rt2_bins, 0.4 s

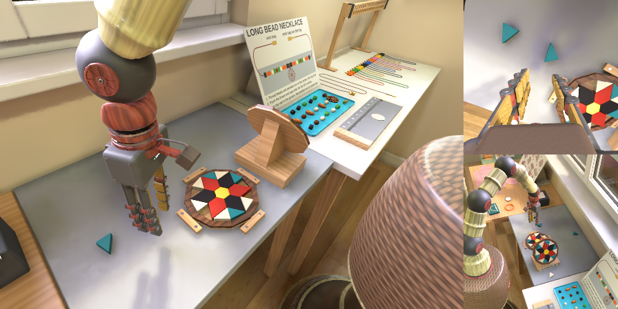R 305 535 823, 0 0 -100, 78 -62 0, 41. Camera 7 527 1202, 69 -33 -64, -39 -92 5

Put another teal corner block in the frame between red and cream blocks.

0 136 191 127 127 129 93 175
